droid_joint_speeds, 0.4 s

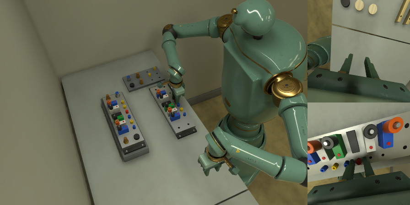R joints 81 39 -92 121 103 -103 108, 391 -137 846, 0 0 -100, 11 -99 0, 26. L joints 78 73 -61 116 132 -125 2, 424 367 982, 0 0 -100, 99 11 0, 36. Torso joints 291. Camera 722 759 1920, -15 -64 -75, -96 28 -5

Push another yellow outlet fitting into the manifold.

[0.05, 0.00, 0.00, 0.02, 0.06, -0.02, 0.02, 0.77, 0.00, 0.00, 0.00, 0.00, 0.00, 0.00, 0.00, 0.67, 0.000]
